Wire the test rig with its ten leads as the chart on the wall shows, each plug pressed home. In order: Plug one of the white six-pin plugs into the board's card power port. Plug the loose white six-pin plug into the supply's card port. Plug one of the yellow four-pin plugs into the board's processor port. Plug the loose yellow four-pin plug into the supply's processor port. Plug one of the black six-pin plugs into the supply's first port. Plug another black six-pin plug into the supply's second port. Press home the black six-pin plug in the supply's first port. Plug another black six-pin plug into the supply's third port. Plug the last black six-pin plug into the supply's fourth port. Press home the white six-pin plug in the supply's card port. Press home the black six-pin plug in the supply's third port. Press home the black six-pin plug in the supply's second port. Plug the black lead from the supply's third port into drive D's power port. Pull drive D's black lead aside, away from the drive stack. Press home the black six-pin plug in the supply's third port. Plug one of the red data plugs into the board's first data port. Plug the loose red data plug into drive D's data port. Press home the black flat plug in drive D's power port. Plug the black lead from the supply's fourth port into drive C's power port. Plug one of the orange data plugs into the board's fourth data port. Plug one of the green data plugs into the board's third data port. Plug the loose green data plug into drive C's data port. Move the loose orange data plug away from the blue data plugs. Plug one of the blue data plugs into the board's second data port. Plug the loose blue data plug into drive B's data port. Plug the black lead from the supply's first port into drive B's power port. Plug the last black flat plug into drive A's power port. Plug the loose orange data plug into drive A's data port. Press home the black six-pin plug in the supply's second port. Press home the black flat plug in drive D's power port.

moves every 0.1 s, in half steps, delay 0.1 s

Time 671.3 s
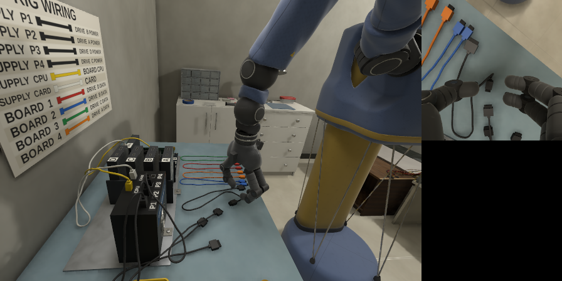C524 R526595375504600504559500420038t500469659i515529660m485529660e572410354

hold
hold
R499520501503500503500
R496542504506500506500e483546480
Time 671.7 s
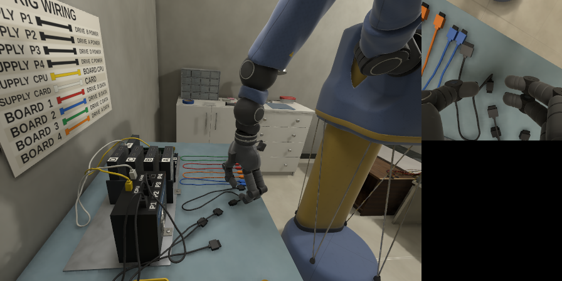C524 R526595375505600503551500414038t500469659i515529660m485529660e571410356

R499544504504500504500
R500530503503502503500
R503520500
R504514499
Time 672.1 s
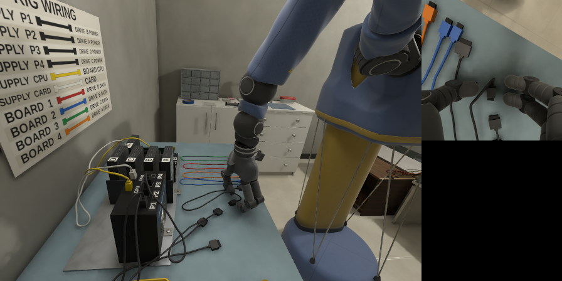C524 R526604375502600507550505414038t500469659i515529660m485529660e569417352

R504506499
hold
Rm500501501
hold
Rt500505500i500496500m500497501
Rt500506500i500495500m500496501
